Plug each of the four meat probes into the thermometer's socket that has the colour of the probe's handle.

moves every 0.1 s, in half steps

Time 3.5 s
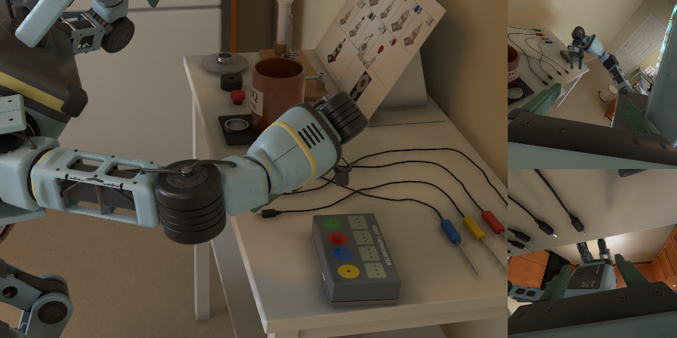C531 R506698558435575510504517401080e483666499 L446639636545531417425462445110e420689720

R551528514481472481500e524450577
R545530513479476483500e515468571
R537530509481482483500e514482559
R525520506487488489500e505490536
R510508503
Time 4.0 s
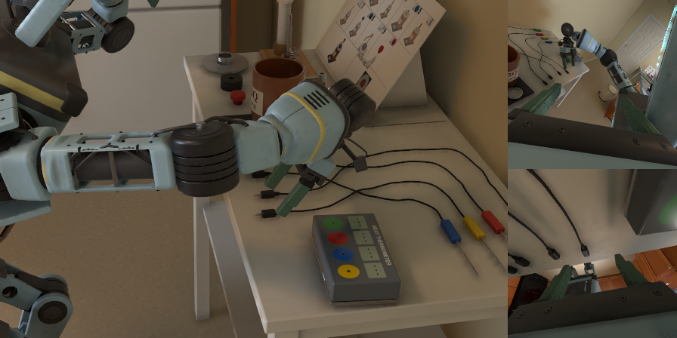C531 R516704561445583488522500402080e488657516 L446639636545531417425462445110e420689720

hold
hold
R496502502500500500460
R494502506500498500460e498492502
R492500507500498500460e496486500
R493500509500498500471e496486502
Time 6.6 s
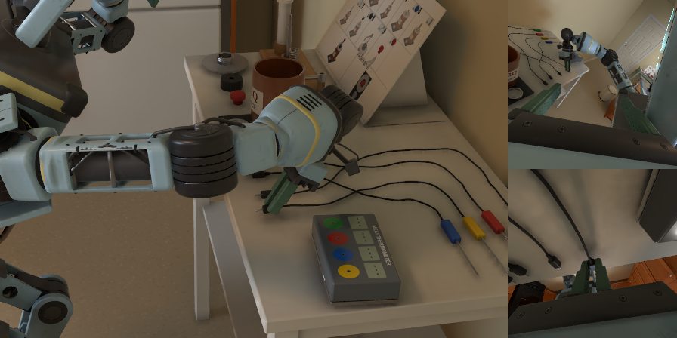C531 R514709562453587488524499403012e487657514 L446639636545531417425462445110e420689720

R518444475508502467500
R523448464507502463500
R525456460505502464500
R527462456505502464500
R529468454505502464500
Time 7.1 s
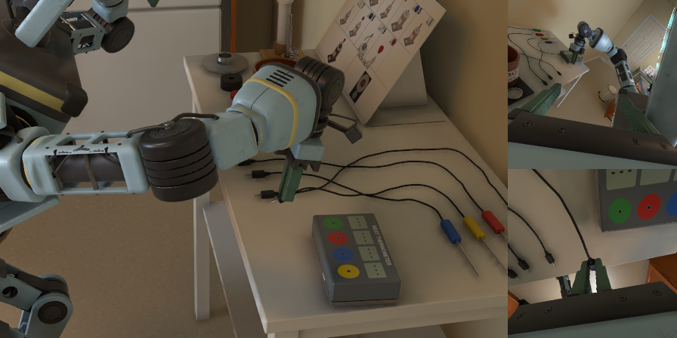C531 R521697552485599494522498402012e479647498 L446639636545531417425462445110e420689720

R531472452507504463500
R529474452507504463500
R528478450505502464500
R528482450505502464500
R528484450505502464500
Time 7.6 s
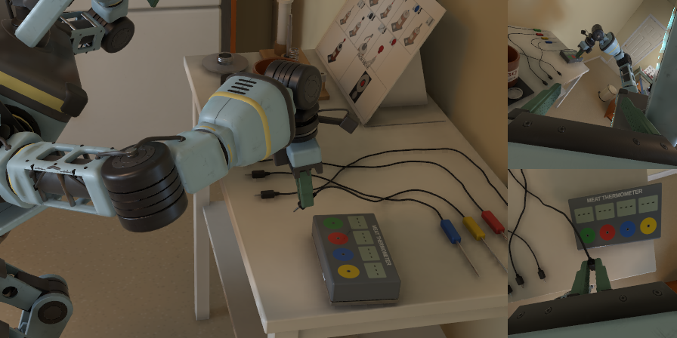C531 R529691539519598501518497402012e469648481 L446639636545531417425462445110e420689720

R528486450505502464500e462528447
R526490450507502463500e460542445
R526492448507504463500e458542449
R528492448505504464500
R526494448505502464500
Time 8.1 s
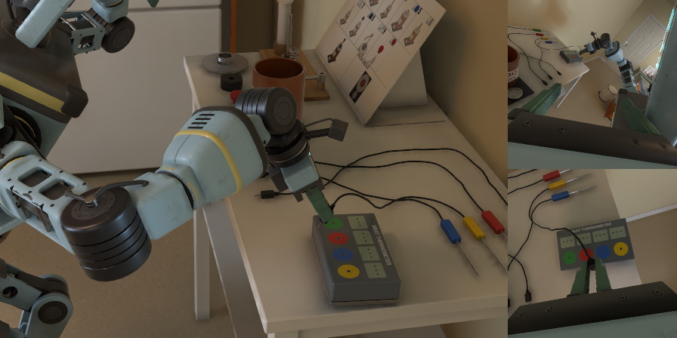C531 R536688525551586506515498401012e458657467 L446639636545531417425462445110e420689720

R526498450505502464500
R526502448505502464500
R526506448505502462500
R525510452507502463500
R517518461506502468500
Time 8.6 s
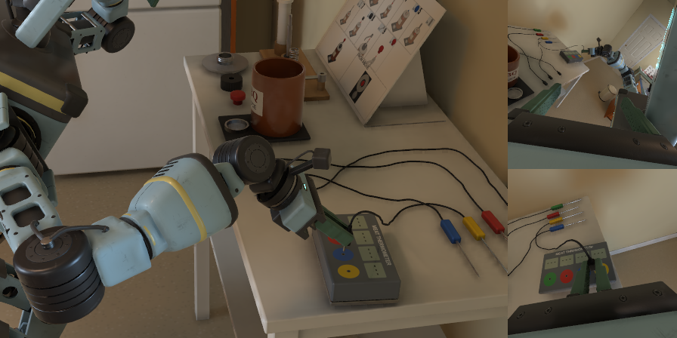C531 R543689512577564510513500401012e444667457 L446639636545531417425462445110e420689720

R512520471504502474500
R507514483503502486500
hold
R500502500500500500500
hold
hold
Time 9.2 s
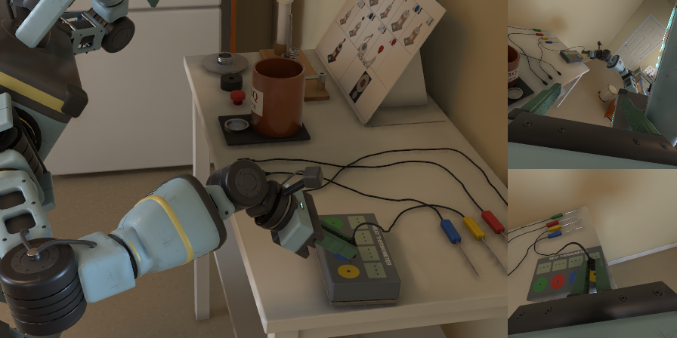C531 R545692509582556510512500401012e439670455 L446639636545531417425462445110e420689720

R500506504
R498512506
R498516506
R500516502
R500514500
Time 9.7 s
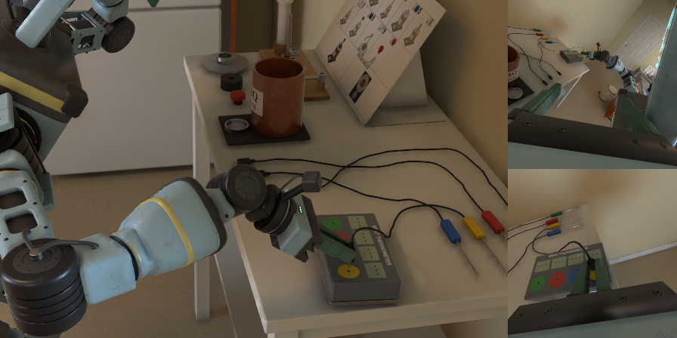C531 R544694510582556510512500401012e440670455 L446639636545531417425462445110e420689720

R500514500
R500514500
R500512500
R500514500
R500514500
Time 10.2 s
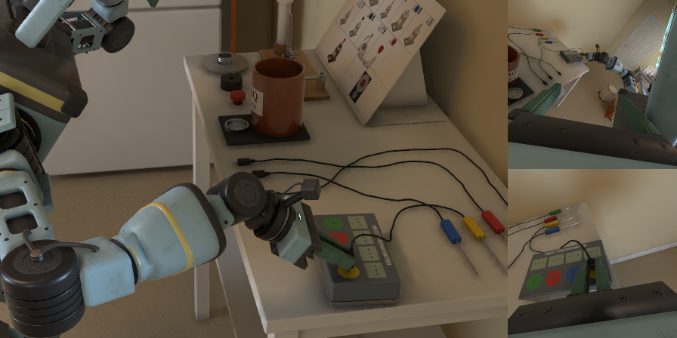C531 R544698510582556510512500401012e439670455 L446639636545531417425462445110e420689720

R500510500
hold
hold
R500514502
R500520502
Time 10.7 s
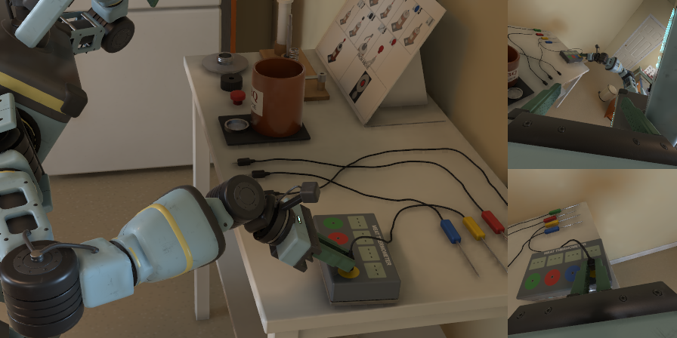C531 R544699510583555510512500401012e439671455 L446639636545531417425462445110e420689720

R500526500
R500526500
R500524500
hold
R500514502
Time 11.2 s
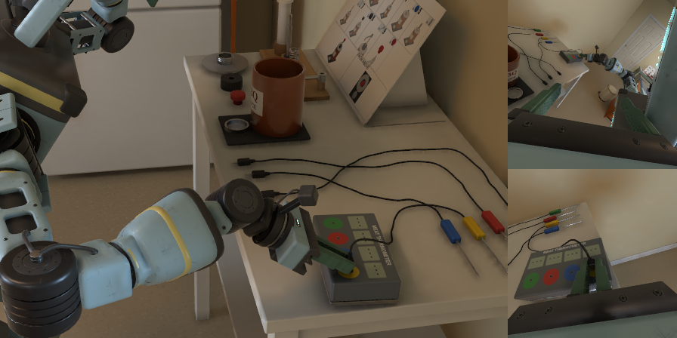C531 R544700510584554510512500401012e439671455 L446639636546531417425462445110e420689720

R500504502
R500500502
R500498502
hold
hold
R500498500500500500518
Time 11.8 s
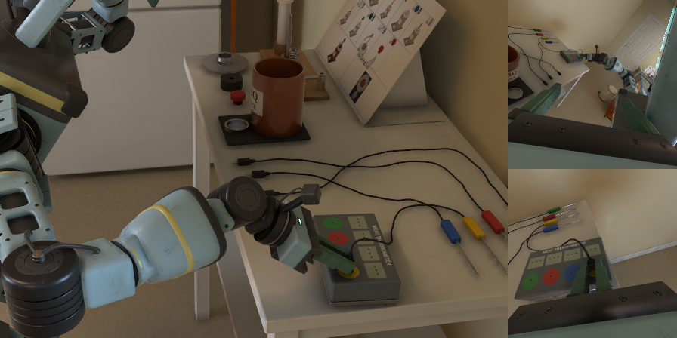C531 R544700510582556510512500401012e439671455 L446639636545531417425462445110e420689720

hold
hold
R500500500
R492494499500500504500
R474482498499500510500
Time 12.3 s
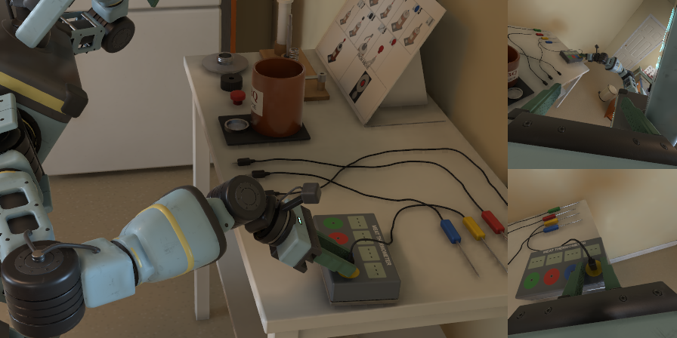C531 R544699510582557510512500401030e439671455 L446639636545531417425462445110e420689720

R463476509497498518500
R458482529496498530500
R461490547495498536500
R466496559493498539500e554468530
R472502562495498538500e563462538
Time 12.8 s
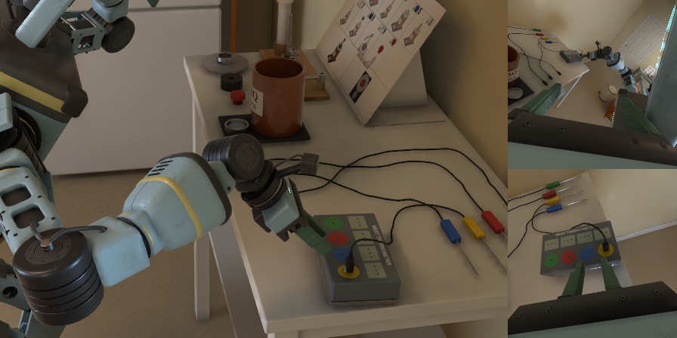C531 R533695518564577508514499401030e446666458 L446639636545531417425462445110e420689720

R475504564495500538500e565462543
R477508564495498538500e566466549
R477506564495498536500e562470552
R477508566495498538500e562468560
R479508566495498538500
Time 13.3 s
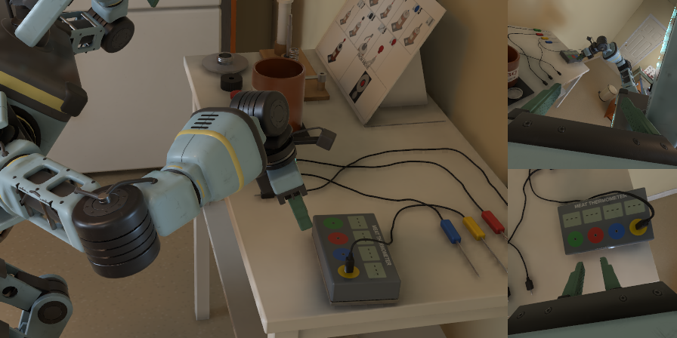C531 R527697535533594504515498401030e463657471 L446639636545531417425462445110e420689720

R481508566495498536500
R479510564495498536500
R479512564495498538500
R481510564495498536500
R481512566495498536500
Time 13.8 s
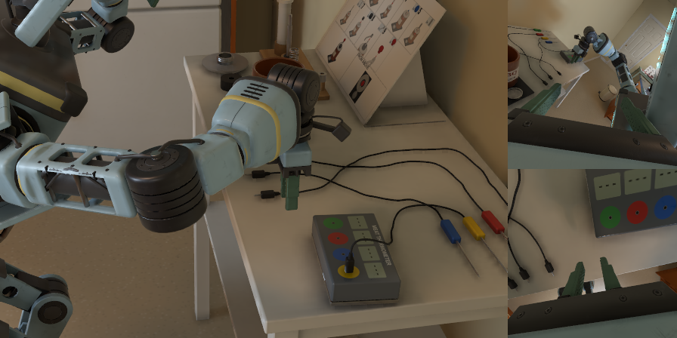C531 R521699552499600498518498402030e477653490 L446639636546531417425462445110e420689720

R481512564495498536500e540496581
R481514564495498536500e536500584
R483514563495498536500
R482518561495498538500
R482522561495498536500e525514594
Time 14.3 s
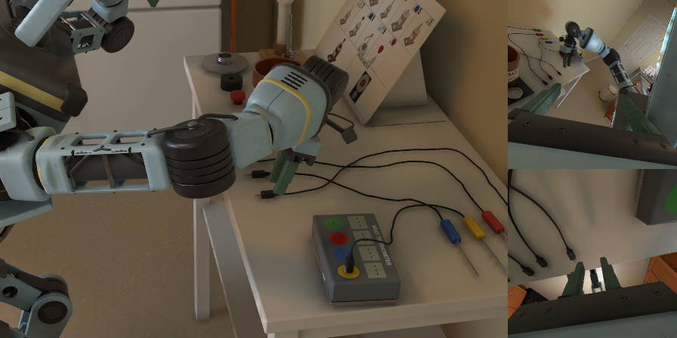C531 R516703570464593492520500402030e487655513 L446639636545531417425462445110e420689720

R484522555494498532500e516508589
R487522543494500529500
R492518527497500520500
R497512510
hold
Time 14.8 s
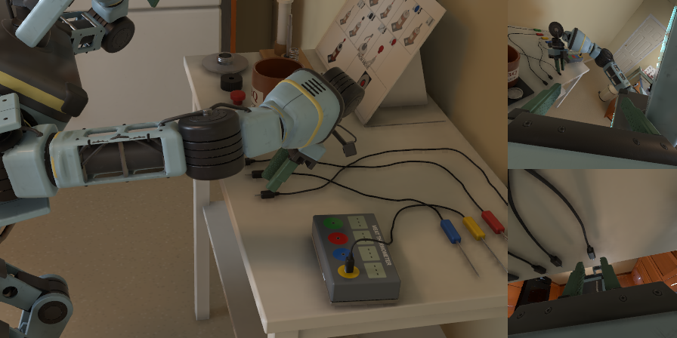C531 R513708579445583489521500402030e490659530 L446639636545531417425462445110e420689720

hold
hold
R502516500
R504530498500502500500
R502532498
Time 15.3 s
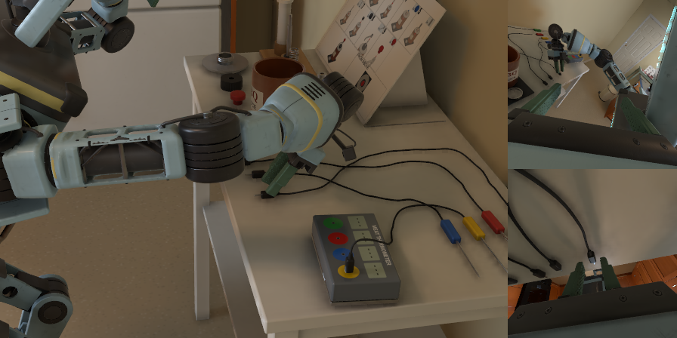C531 R513711579445583489520501402030e490661529 L446639636545531417425462445110e420689720

R500522498
R500512500
hold
hold
hold
R500502500500500500470
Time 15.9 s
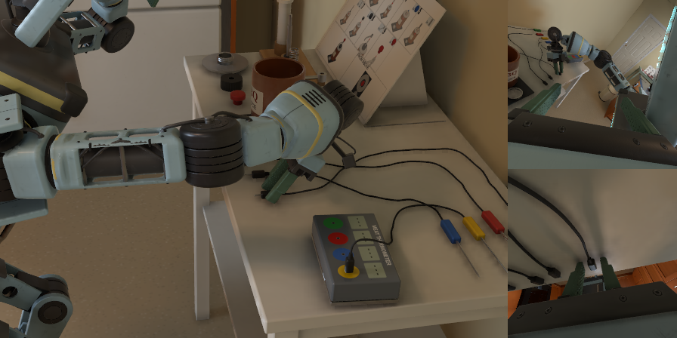C531 R513713579445583489520500402030e490662529 L446639636545531417425462445110e420689720

hold
hold
hold
hold
hold
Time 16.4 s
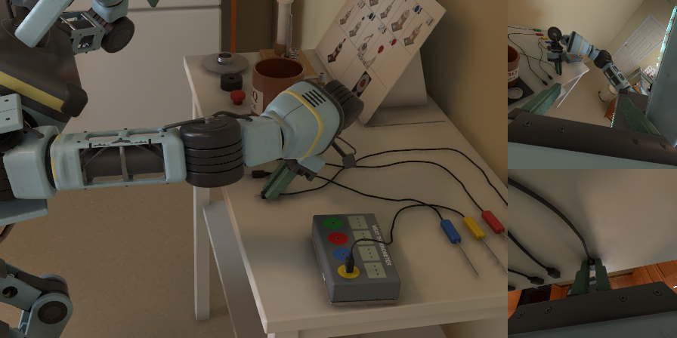C531 R513713579445583489520500402012e490662529 L446639636545531417425462445110e420689720

R500492500502500494500
R502476498501500486500
R506458494502502478500
R511450489506502470500
R517450483508502465500
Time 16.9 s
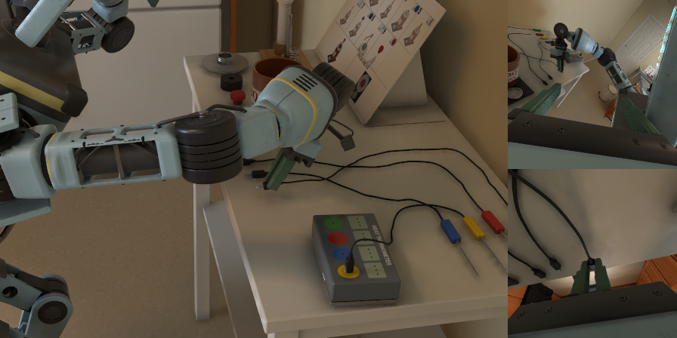C531 R514706578459591491519499402012e488655522 L446639636545531417425462445110e420689720

R518452477505502464500e480452445
R522458474505502464500
R524464472505500464500
R526470470506500466500
R526472468505502464500
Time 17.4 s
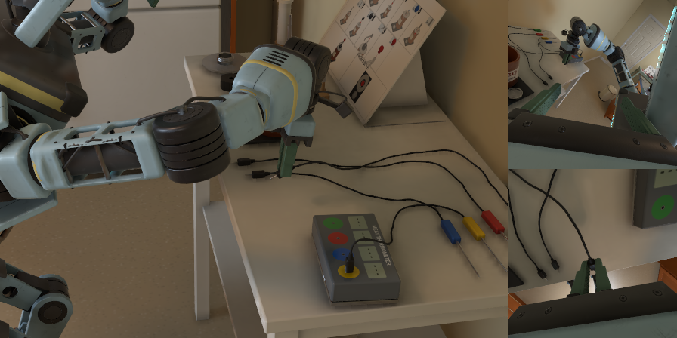C531 R520696571491600497518499402012e483646507 L446639636545531417425462445110e420689720

R526476466505502464500
R527478464505502464500
R527482464505502464500
R526486466505502464500e470496446
R525488464505502464500
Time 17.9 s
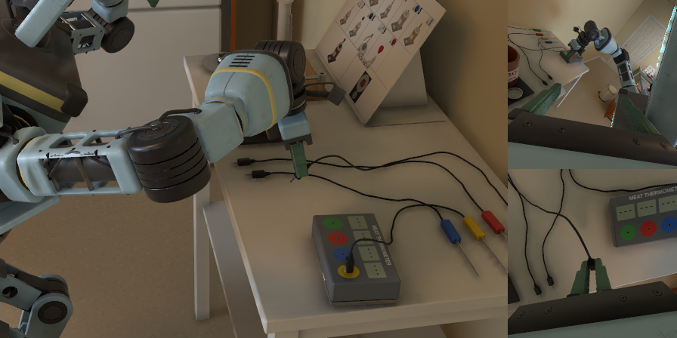C531 R528691561525597502515498401012e476645493 L446639636545531417425462445110e420689720

R525490464505502464500
R525494464505502464500e476530450
R525496464505502464500e479538453
R525498464505502464500
R525500464505502464500
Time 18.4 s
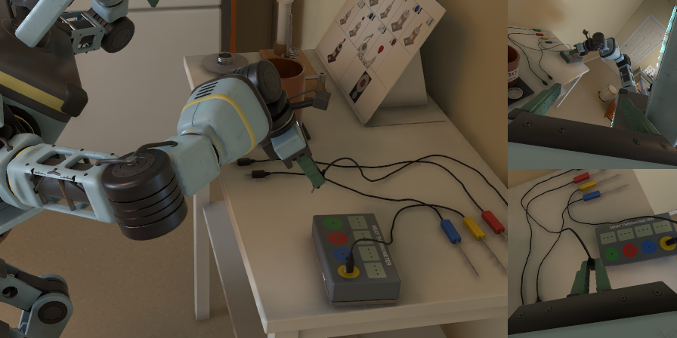C531 R534689553554584506514499401012e469651479 L446639636545531417425462445110e420689720

R523504464505502464500
R523510464503502464500
R520514468504500466500
R514520475504500470500
R507518485504500478500
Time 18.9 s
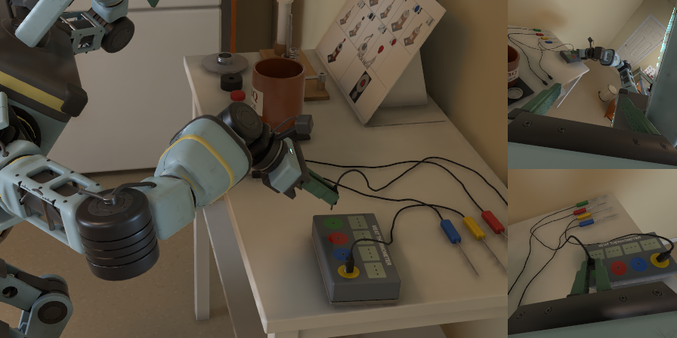C531 R540691544578562509512500401012e461660469 L446639636545531417425462445110e420689720

hold
hold
hold
hold
R500510496
R500520496
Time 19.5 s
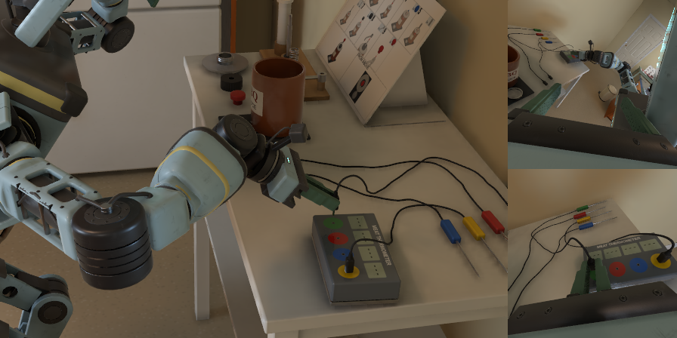C531 R540694543582556510512500401012e460662468 L446639636545531417425462445110e420689720

R500520496
R500516498
R502514500
R500516500
R500522500
